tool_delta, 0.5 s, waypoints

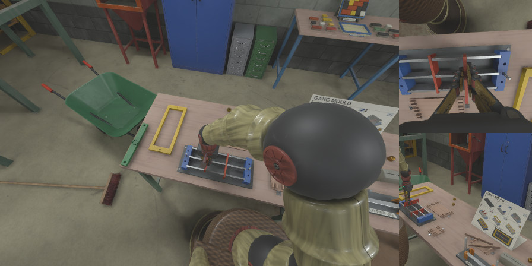R 40 778 308, 0 100 0, -97 0 24, 7. Base. Camera 872, 0 85 53, 100 0 0

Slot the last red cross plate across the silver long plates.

R500500514500499499493 B500500500
